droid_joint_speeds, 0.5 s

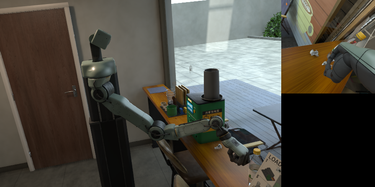R joints -63 46 61 -19 -75 30, 475 666 67, 0 0 -100, 85 53 0, 0, tips 22 45 129, 25 62 131, 8 54 76, -13 52 67. Torso joints 672. Base. Camera 1450 13 881, -94 15 -31, 19 98 -11

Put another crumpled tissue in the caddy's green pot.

[-0.03, -0.16, 0.37, 0.09, -0.16, -0.20, 1.00, 0.000, 0.000, 0.000, 0.000, 0.000, 0.000, 0.000, 0.000, 0.000, 0.000, 0.000, 0.000, 0.000, 0.000, 0.000, 0.000]
